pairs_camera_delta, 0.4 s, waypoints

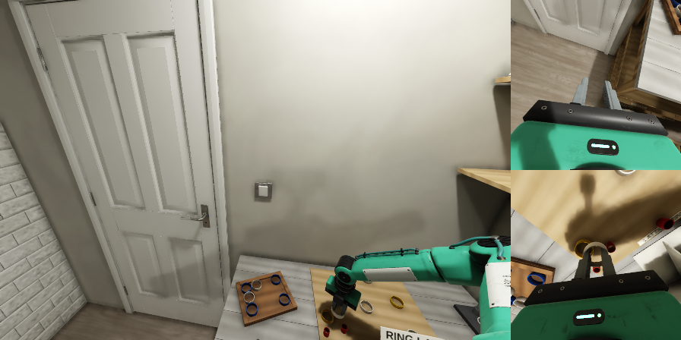R 327 547 711, 1 94 34, 73 23 -64, 20. L -330 632 427, -1 44 90, 100 1 1, 30. Base. Camera 1605, 0 -94 -35

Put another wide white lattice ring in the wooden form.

R: position x=-99 y=-7 z=+15 rotation rx=+0.4 ry=-3.8 rz=-1.5 grip=+4 | L: position x=+0 y=-1 z=+0 | base forward=+0 left=+0 turn_left=+0.0
